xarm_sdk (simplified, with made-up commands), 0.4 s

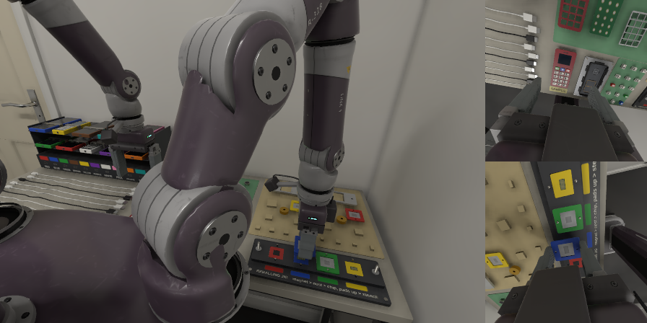R 281 -344 49, 1 0 -100, -100 3 -1, 51. L 332 92 144, 0 0 -100, 0 -100 0, 94. Base. Camera -128 -286 438, 88 19 -44, 22 -98 1
right.set_servo_cartesian([280.6, -343.6, 49.2, -179.6, -0.1, -91.8])
right.set_gripper_position(464)
left.set_servo_cartesian([331.6, 92.2, 143.6, -179.9, 0.2, 0.0])
left.set_gripper_position(850)
base.move(0.0, 0.0, 0.0)

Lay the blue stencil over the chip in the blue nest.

right.set_servo_cartesian([266.5, -338.7, 36.8, -180.0, 0.0, -91.8])
right.set_gripper_position(428)
left.set_servo_cartesian([331.7, 92.0, 143.5, -179.9, 0.1, 0.0])
base.move(-0.2, -0.1, 0.0)
